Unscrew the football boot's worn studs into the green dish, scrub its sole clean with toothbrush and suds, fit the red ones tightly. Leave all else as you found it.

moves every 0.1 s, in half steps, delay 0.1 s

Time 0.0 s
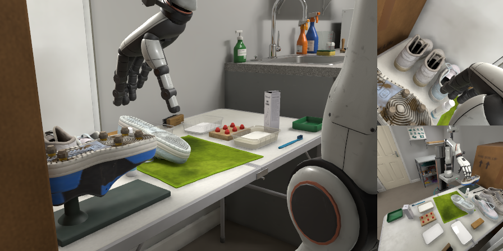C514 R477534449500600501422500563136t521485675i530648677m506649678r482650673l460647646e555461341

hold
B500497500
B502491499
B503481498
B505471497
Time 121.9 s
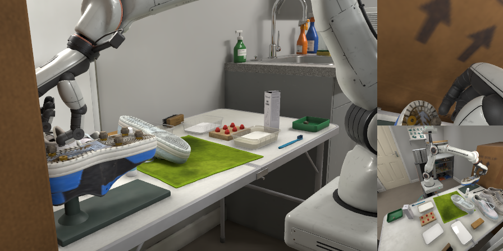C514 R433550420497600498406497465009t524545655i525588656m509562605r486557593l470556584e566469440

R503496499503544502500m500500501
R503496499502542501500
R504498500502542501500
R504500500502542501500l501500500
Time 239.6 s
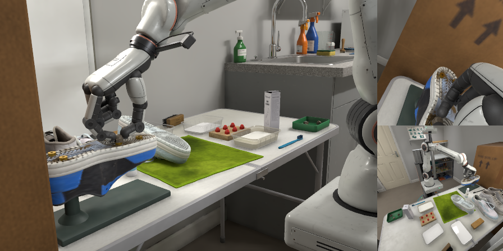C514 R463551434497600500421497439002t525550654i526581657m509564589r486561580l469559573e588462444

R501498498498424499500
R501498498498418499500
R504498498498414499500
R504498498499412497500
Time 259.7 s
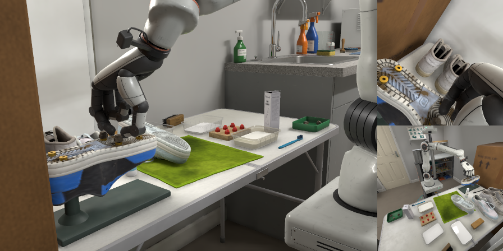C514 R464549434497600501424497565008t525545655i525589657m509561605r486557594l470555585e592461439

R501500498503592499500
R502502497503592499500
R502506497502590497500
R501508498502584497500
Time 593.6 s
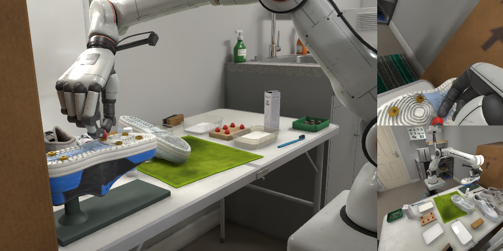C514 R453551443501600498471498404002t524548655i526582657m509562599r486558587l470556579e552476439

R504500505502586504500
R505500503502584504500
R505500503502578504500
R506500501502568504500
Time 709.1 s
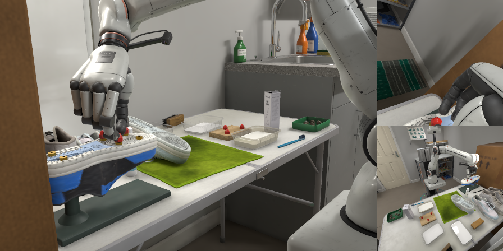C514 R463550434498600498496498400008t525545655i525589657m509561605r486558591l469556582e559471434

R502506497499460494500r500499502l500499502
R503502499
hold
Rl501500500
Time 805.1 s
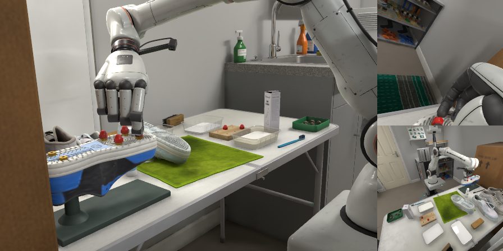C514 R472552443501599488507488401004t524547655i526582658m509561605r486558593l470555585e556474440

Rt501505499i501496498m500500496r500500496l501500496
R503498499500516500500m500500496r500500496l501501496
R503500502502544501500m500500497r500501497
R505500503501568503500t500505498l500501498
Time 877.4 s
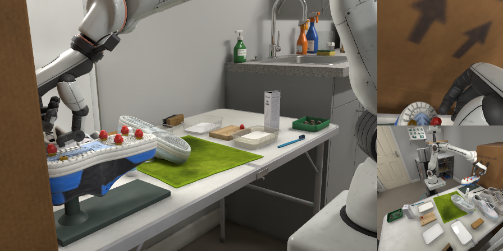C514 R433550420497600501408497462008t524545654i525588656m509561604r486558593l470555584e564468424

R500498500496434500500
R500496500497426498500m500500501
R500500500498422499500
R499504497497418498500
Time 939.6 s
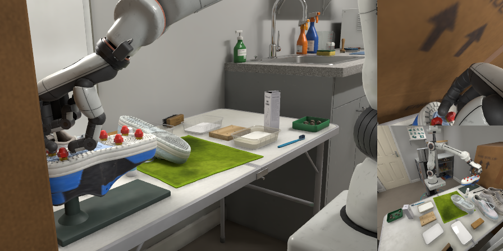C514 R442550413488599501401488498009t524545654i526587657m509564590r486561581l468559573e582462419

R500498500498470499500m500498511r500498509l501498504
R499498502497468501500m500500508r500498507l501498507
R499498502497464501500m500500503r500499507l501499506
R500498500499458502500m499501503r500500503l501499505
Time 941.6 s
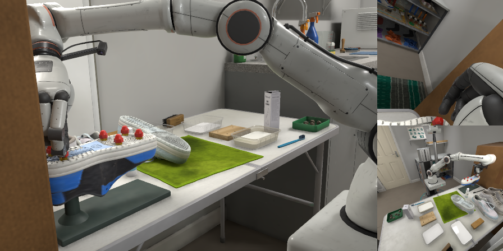C514 R441552411502599489522489403008t524545654i525589657m509561605r486557594l469555585e529496432

Rt500504500i500495500
Rt500504500
Rt500499500i500494500
Ri501494500
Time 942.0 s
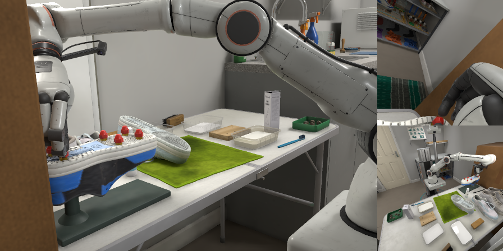C514 R441552411503599489522489403004t524548655i525585657m509561605r486557594l469555585e529497432

Ri501494500
Ri501494499
Rt501503499i501497498r500500499l501501499
R502500501500502500500t501505498i501497497m500500497r500500497l501501497
R503500502500518500500t501506498i501496497m500500496r500500496l501501496
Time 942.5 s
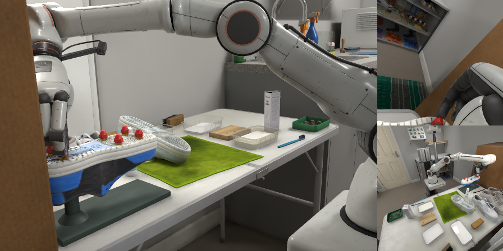C514 R441552411503599489522489403002t524547655i526580657m509561605r486557593l470556584e529497431

R503498502499536502500t500505499i500495498m500500495r500500496
R503498502501552503500m500500496r500501496l500501497
R503498502501564503500t501505498i501493497m500500496r500501496l500501497
R505498503501570503500t501506498m500500496l500501497
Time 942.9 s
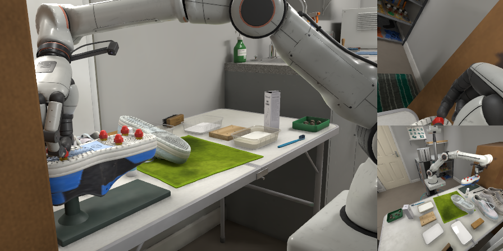C514 R441552411500599489492489401002t524548655i526580657m509562599r486558588l470557579e542482431

R505498503501574503500i501493497m500501496r499501497
R505498503501580503500t501507497i501492496m500501497r499501497l500500498
R508498502500580504500
R508498502501574506500t501508497i502491496m500501497r500501497l500501498
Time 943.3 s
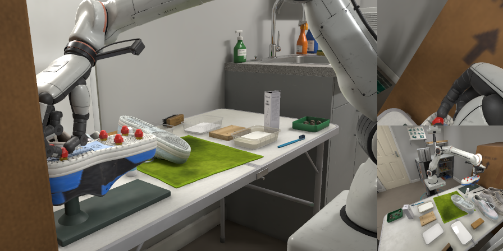C514 R441552412495599490446489417002t524548655i526580657m509563595r486559585l469558577e557472428

R506498501502568504500
R507500500503560502500t501509497i502490495m500501497r500501497l500501498
R507500500502552501500i502489494m500500498r500502498l501501498
R507500500502546501500m500500498r500502498
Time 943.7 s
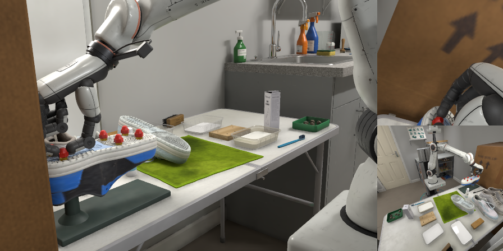C514 R441552412490599495412489454002t524549654i526581658m509564591r486560582l469559574e573464423

R507500500503540502500
R507500500503534502500
R506500499502530501500
R506500499500528500500
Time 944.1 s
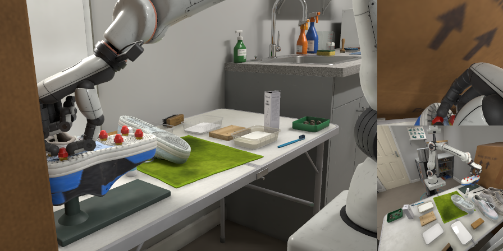C514 R441551413488599499402488486002t525550655i526581658m509564589r486561580l469560573e580462420

R506500499502528501500
R506500499502528501500
R506500499502530501500
R506500499500530500500
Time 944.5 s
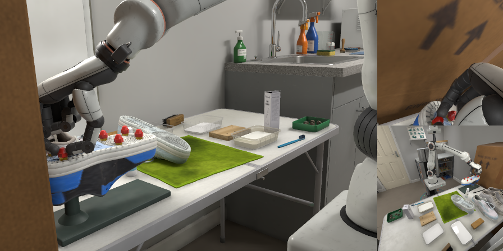C514 R441551413488599501401488504002t524550655i526581658m509564589r486561580l469560573e581462419

R506500499500528500500
R504500500503520499500
hold
hold
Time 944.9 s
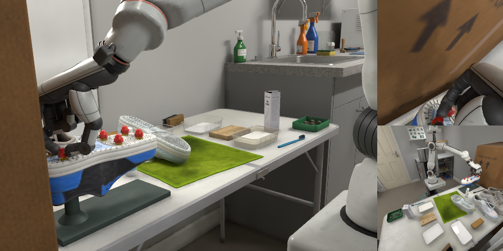C514 R441551413488599503404487524002t525550655i526581658m509564589r486561580l469560573e581462417

R504498500500500500500t500507497i501490495
R504498500500498500500t500503499i500496498
R504496500500486500500t500499500i501500500
R504494500500474500500i500501500
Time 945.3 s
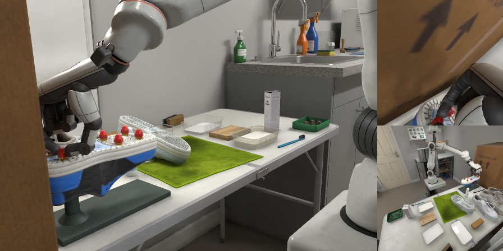C514 R441551413488599504404487524002t524549655i526581658m509564589r486561580l469560573e581462417

R504492500500468500500t500497500i500502500
R502492501500468500500t500497500i500502499
R499492502497468501500t500495500i500505499m500500501r500500501l500500501
R500494500497466501500t500497500i499505499m500499507r500500504l499500504
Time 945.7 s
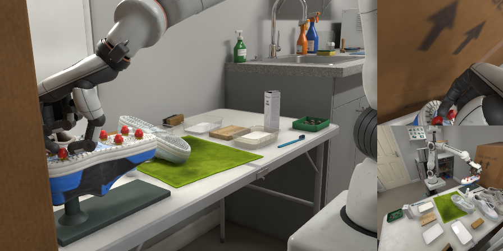C514 R442550413488599502401488503005t524547655i526584658m509564589r486561580l469560573e582462419

R502496501497466501500t500499500m500499508r500497508l501497507
R499496502499466502500i499501500m500500509r500498504l500498504
R500496500498462499500t500501500m500500508r500496506l501497505
R500498500498456499500i500499500m500498506r500497505l501498504
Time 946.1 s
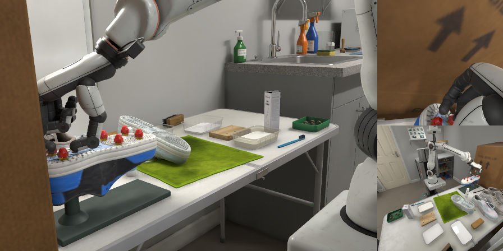C514 R441550413488599499404488475010t524545655i525589657m509563599r486559587l469557579e578463421

R499498502497450501500m500499504r500499506l501498504
R498498499497444501500r500500503l501500503
R498496499497436501500r500501502
R498498499497426498500m500501501
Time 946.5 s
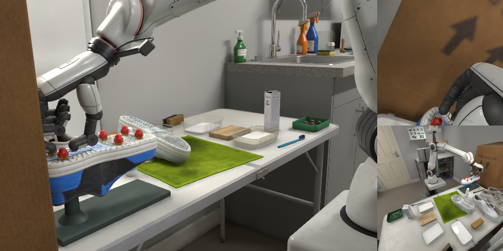C514 R441550412490599495418489445008t524545655i525588657m509561604r486556593l470555584e571465423

R500498500497422498500
R500500500497422498500
R500500500498424496500
R501506498499426497500
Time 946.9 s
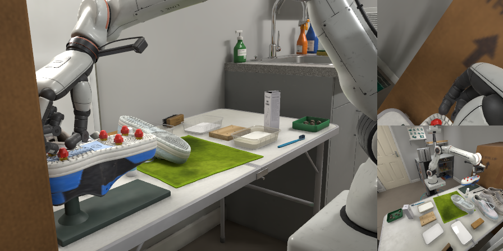C514 R441550412494599490468489406009t524545655i525588657m509562605r486557594l470555585e548478430

R502508497499430497500
R502506497499436494500
R501504498499452494500
R504502498500476496500
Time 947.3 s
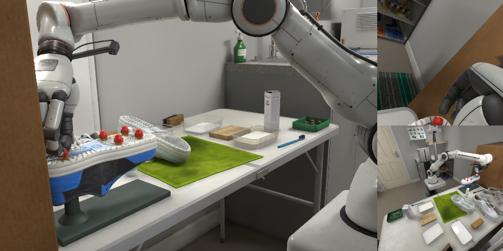C514 R441551411500599489512489401009t524545655i525588657m509562605r486557594l470555585e533491432

R504500498
hold
hold
Rt500504500i501495500
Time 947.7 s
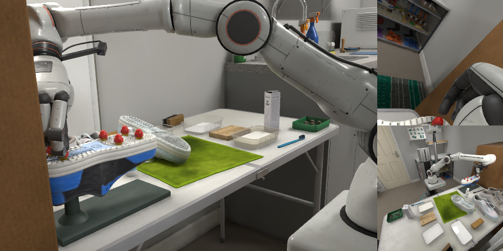C514 R441552411502599489523489403009t524545655i525588657m509562605r486557594l470555585e529497431

Rt500505500i501494500
Ri500494500
Rt500498500i500494500
Ri500494500
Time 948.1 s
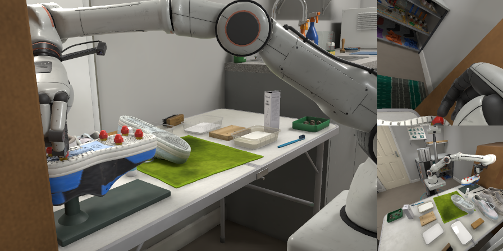C514 R441552411503599489522489403003t524548655i526583657m509562605r486557594l470555585e528497431

Rt500501499i500498499
Rt501505498i501498497m500500498r500500497l500500498
Rm500500496r500500496l500500497
R503498502500508500500t501506498i501496498m500500495r500500496l500500496
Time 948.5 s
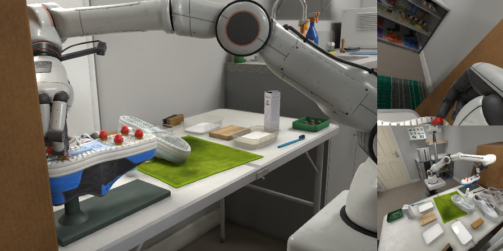C514 R441552411503599489522489403003t524547654i526580657m509562605r486557593l470555584e528497431

R503498502500528500500t500505499m500500496r499501497l500501497
R502498504499548502500m500500497r499501497l500501497
R504498505501562503500t501505499i501494498m500500497r500501497
R505498503501570503500t501506498m500500497r500501497l501501498
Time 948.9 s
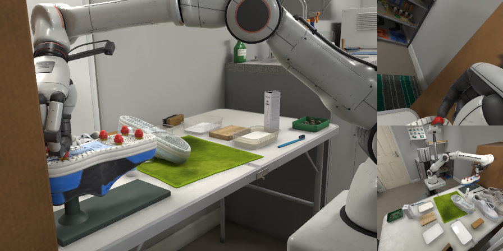C514 R441552411501599489504489401002t524549654i526581657m509562599r486558588l469556580e535489432

R505498503501574503500i501493497m500500497r500501497l501501498
R505498503501578503500t501507497i501492496m500500497r500501497l500501497
R505498503501580506500m500501497r500501497
R508498502501582506500t501508497i501491496m500501497l500501498
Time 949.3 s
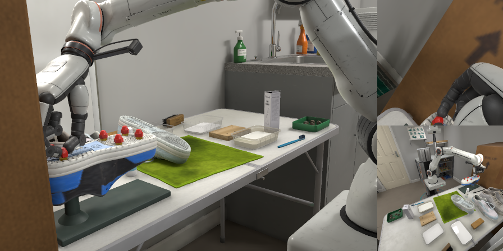C514 R441552412495599490445489417002t525549655i526581657m509562595r486559584l469558576e560470427

R508498502502574504500t501509497m500501497r499501498l501501498
R506498501502566504500t501509496i502490495m500500497r499502498
R506500501503556502500
R506500501502548501500m500500498r500501498l500500499
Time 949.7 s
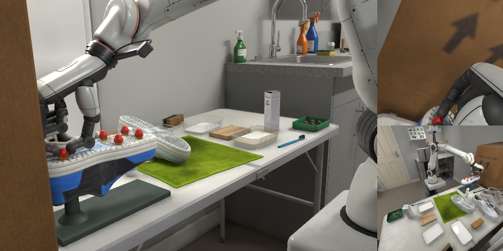C514 R441552412490599494413489452002t525549655i526581657m509563591r485560582l469559574e572464423

R506500501502542501500
R506500501502538501500
R504500500502534501500
R504500500502532501500
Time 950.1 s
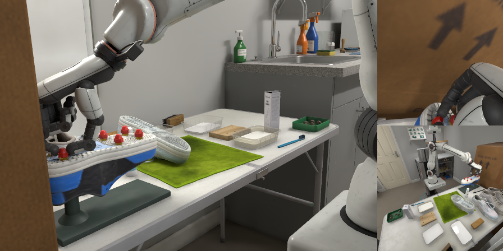C514 R441552413489599498402489483002t525550655i526581657m509563589r486561580l469559573e579462420

R504500500502530501500
R504500500502530501500
R506500499502530501500
R504500500502530501500
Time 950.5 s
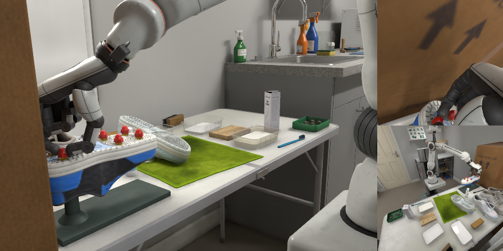C514 R441551413488599501401488509002t525550655i526581657m509563589r486561580l469559573e581462418

R504500500502522501500
hold
hold
R503498502t501507497l500500499
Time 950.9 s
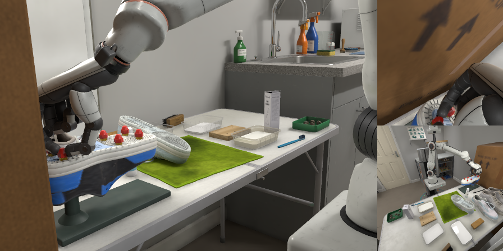C514 R441551413487599503403487521002t525550654i526581657m509563589r486561580l469559573e581462418

R503498502501498498500t500503499i501495498
R504496500501488498500t500499500i500501500l500500501
R504494500500476500500l500500501
R502492501497470501500t500498500i500502500
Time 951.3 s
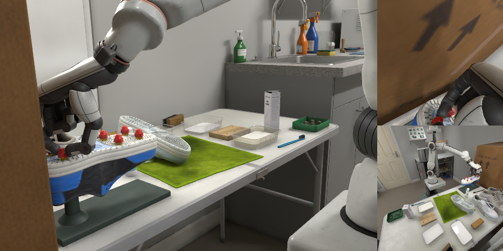C514 R442551413488599503402488515002t525549654i526583658m509563589r486561580l468559573e582462418

R500492500497468501500t500497500i500502500l501500500
R500492500500468500500t500495500i500504499
R501492503500468500500t500497500i499505499m500499507r500497504l501498505
R501494503497468501500t500499500i499503499m500497510r500496506l500499505
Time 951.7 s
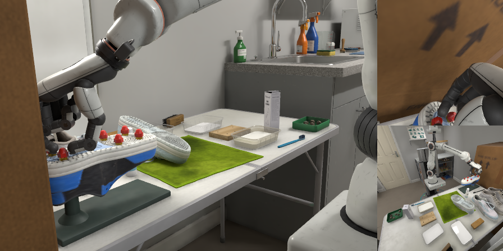C514 R442550413488599501401488495007t525546654i526585657m509563589r486561580l468559573e581462419

R499496502497464501500m500498511r500498508l501499504
R500498500497460501500m499500508r500499506l502497505
R500498500497456501500r500499504l502498505
R500496500497448501500m500501503r500500503l501499505
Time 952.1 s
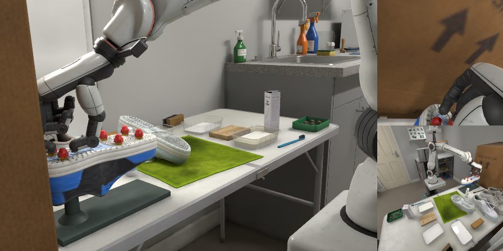C514 R441550413489599498406489469008t525545654i525588657m509561602r486557589l469556579e578463421

R498498499497442501500r500500503
R497498501498432499500
R498498499498422499500m500500501r500500502
R498498499497420498500
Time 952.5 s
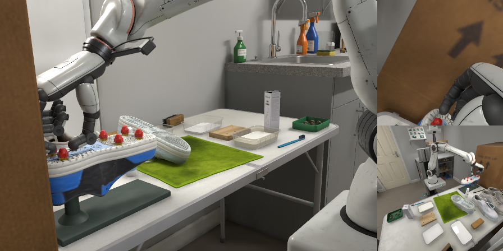C514 R441550412491599494428489431009t525545654i525589657m509562604r486557593l470555584e566467425

R500498500497420498500
R500502500498424496500
R501506498498428496500
R502508497498434496500
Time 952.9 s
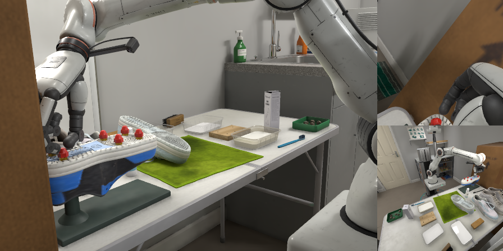C514 R441550412496599490479489403009t525545654i525589657m509561605r486557594l470555584e546479431

R501506498500442496500
R501504498500460496500
R502502497500482496500
hold
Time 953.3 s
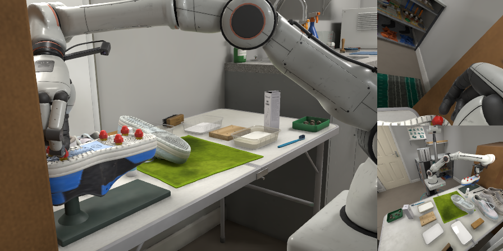C514 R441552411501599489521489403009t525545654i525589657m509561605r486557594l470555584e530495432

hold
hold
Rt500505500i501495500
hold
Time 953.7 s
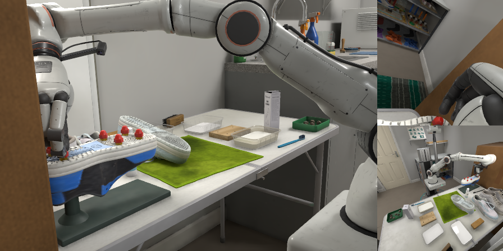C514 R441552411503599489522489403009t525545654i525589657m509561605r486557594l470555584e528497431

Ri501495500
Rt500498500i500495500
Ri500495500
Ri500498500
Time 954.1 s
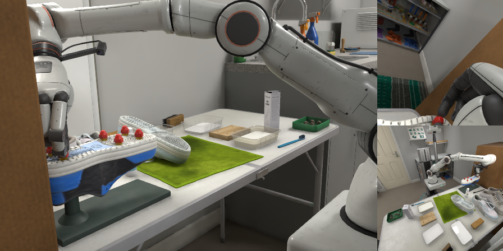C514 R441552411503599489522489403003t525548655i526582657m509561605r486557594l470555584e528497431

Rt500503499i500497498m500500499r500501499
Rt500505499m500500496r500501497l500501497
R503498502499514502500t500505499i501496498m500500495r500500496l501500496
R503498502499536502500m500500495r500500496l501501496
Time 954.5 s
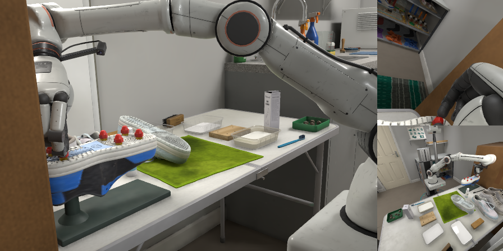C514 R441552411503599489521489403002t524548654i526581656m509562602r486557591l470556582e528497431

R503498502500554500500m500500495r500500496l501501496
R503498502500564500500t501505498i501495497m500500496r500500496
R505498503501570503500i501494497m500500496r500501496l500501497
R505498503501576506500t501506498m500501497l500501497
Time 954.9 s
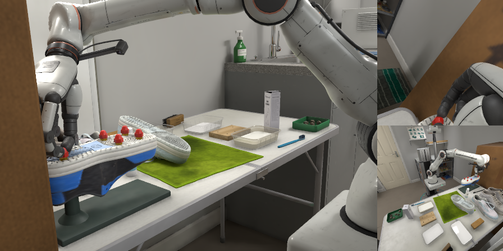C514 R441552412499599489474489404002t524548654i526581657m509562596r486557586l470557577e546479431

R506498501501580506500i501493497m500501497r500501497
R506498501501582503500t501507497r499502498
R508498502501580503500t501508497i501492496m500501498r499502498l500501499
R508498502502574504500
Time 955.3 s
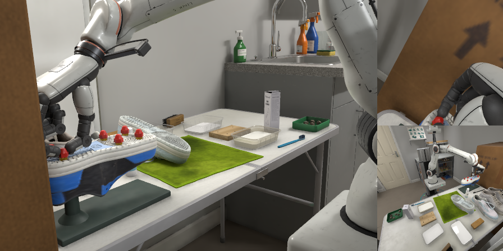C514 R441552412492599492424489436002t525549654i526582657m509563592r486559583l469558575e566467425

R507500500502564504500t501508497i502491496m500501498r500501498l500501498
R507500500502554504500
R507500500502546501500i502490495m500500498r500501498
R506500499502538501500
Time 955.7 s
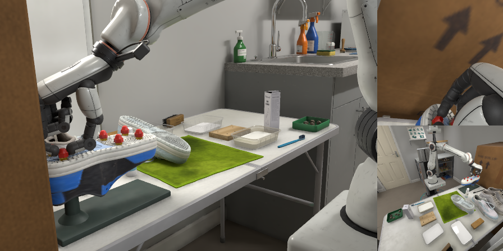C514 R441552413489599496406488469002t525550654i526582657m509564590r486560581l469559573e576463422

R506500499502534501500
R506500499502532501500
R506500499502532501500
R506500499502530501500
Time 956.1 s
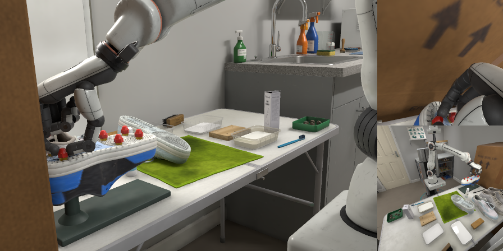C514 R441552413488599499401488495002t525550654i526582657m510564589r486560580l469559573e580462420

R506500499502530501500
R506500499503530499500
R503500499503524499500
R503500499500514500500
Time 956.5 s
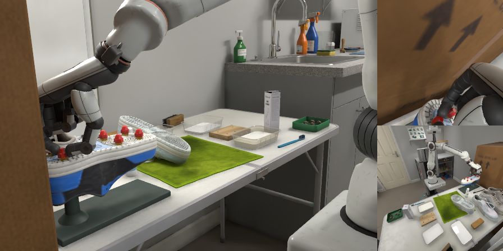C514 R441551413488599503402488518002t525550654i526582657m510564589r486560580l469559573e581462418

hold
hold
R503498499t500506497i501491496r500501499l500500499
R503498499502498501500t500503499i501496498r500500499
R504496500502488501500t500499500i500501500r500499500l500500501
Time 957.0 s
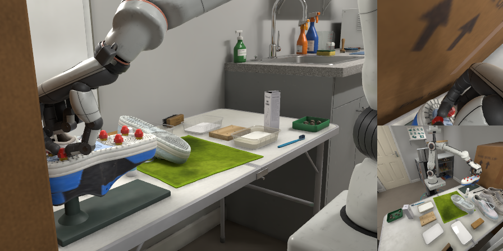C514 R441551413488599503403488520002t525550654i525582657m510564589r486561580l469559572e581462418

R503494499500476500500r500500501l500500501
R502494501498472499500t500497500i500502500
R501492503500470500500t500497500i500502500
R502492501500470500500t500496500i499504500l501500500
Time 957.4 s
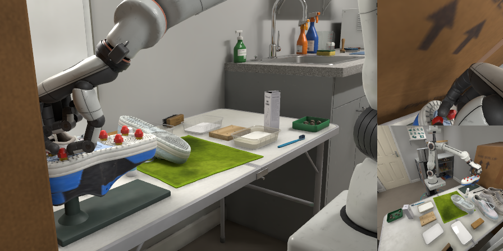C514 R442551413488599501401488503004t525548654i526584657m510564589r486561581l468559573e582462419

R500492500497470501500t500498500i499504499m500499507r500499502l502497504
R500496500497468501500m500497510r500495505l501499504
R499496502497468501500m499498511r500497509l501498507
R499498502498464499500m499500508
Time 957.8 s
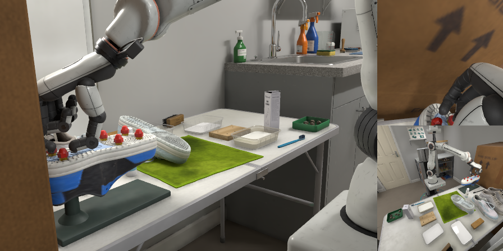C514 R441550412488599499403488480008t525545654i525588657m509561598r486557585l469557577e580462420

R502498501498458499500r500501505l500500504
R500498500497450501500m500501503r500500503l500500502
R500498500497442501500i500499500r500500503l500500502
R499498502498434499500
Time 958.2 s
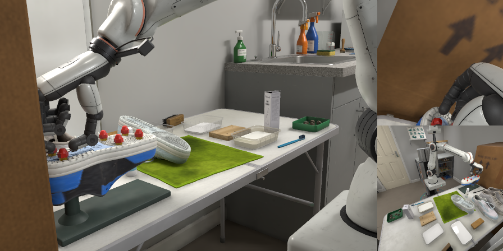C514 R441550412489599495415488448008t525545654i525589657m509561604r486557592l469557582e574464422

R500498500498428499500m500500501l501499501
R500500500497426498500l501499501
R500502500498424496500l501499501
R500504500499424497500
